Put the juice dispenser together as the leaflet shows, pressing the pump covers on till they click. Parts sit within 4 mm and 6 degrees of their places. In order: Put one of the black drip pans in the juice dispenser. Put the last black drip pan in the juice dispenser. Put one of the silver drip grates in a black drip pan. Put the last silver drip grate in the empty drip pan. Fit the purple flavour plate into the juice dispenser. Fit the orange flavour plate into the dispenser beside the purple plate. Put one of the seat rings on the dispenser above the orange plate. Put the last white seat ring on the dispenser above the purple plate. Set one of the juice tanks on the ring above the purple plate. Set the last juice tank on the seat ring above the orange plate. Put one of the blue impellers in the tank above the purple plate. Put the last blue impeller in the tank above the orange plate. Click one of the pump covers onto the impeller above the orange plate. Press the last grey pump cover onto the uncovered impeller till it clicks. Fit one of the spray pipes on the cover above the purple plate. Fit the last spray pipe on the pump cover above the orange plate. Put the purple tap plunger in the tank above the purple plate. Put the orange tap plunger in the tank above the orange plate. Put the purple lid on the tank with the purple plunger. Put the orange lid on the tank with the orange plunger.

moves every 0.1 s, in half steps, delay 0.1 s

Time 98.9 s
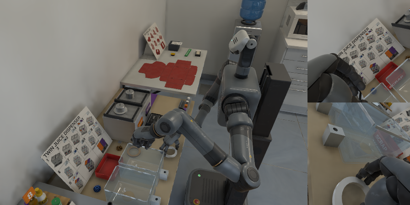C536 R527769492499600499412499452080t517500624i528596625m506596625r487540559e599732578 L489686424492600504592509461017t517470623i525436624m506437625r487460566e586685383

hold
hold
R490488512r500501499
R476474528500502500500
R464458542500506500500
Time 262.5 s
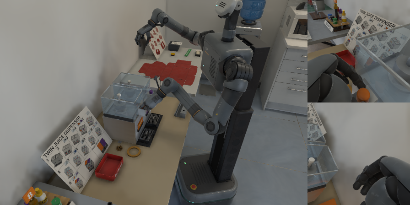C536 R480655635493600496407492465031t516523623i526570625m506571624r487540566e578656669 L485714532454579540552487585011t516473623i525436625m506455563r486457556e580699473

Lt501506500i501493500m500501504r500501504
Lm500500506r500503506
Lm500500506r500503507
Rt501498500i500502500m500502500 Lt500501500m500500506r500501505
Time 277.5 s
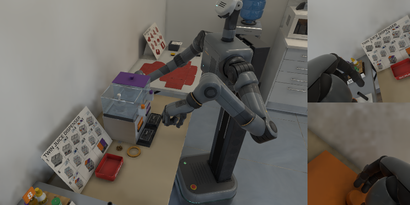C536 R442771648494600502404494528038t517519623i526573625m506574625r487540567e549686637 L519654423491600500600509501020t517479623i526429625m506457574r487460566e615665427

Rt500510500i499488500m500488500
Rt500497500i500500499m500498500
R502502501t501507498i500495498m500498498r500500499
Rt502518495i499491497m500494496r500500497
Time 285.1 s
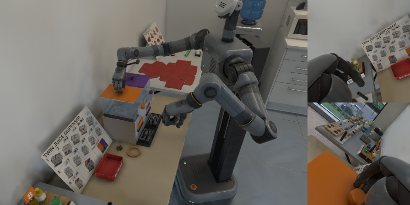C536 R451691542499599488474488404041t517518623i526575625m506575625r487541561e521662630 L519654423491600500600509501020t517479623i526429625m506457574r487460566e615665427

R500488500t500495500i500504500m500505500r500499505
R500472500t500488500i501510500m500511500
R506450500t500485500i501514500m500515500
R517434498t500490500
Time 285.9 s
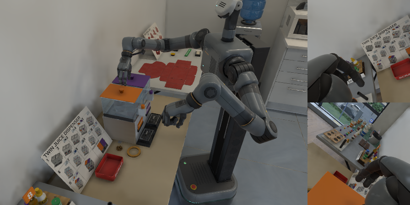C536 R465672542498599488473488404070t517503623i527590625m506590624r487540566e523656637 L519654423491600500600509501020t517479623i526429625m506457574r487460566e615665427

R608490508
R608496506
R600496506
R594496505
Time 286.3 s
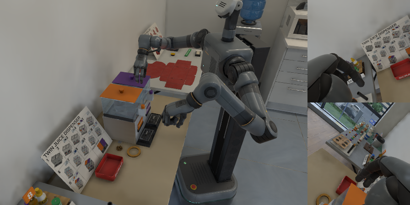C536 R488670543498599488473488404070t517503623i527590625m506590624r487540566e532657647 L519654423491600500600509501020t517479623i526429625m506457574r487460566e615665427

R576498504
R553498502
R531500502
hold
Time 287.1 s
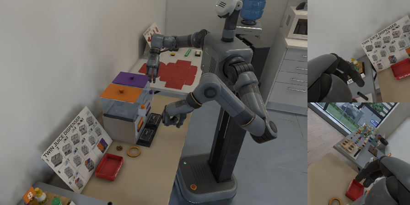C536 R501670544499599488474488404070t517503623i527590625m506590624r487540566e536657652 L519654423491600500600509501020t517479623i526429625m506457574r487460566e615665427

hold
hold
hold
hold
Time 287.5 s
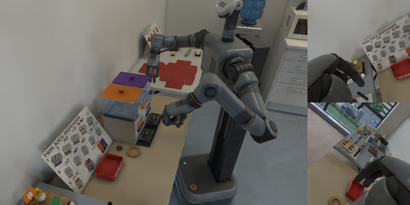C536 R501670544499599488474488404070t517503623i527590625m506590624r487540566e536657652 L519654423491600500600509501020t517479623i526429625m506457574r487460566e615665427

hold
hold
hold
hold
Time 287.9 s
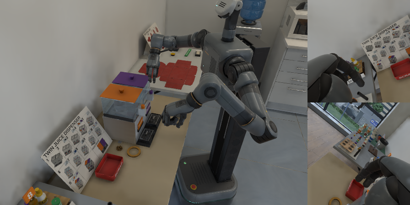C536 R501670544499599488474488404070t517503623i527590625m506590624r487540566e536657652 L519654423491600500600509501020t517479623i526429625m506457574r487460566e615665427

done
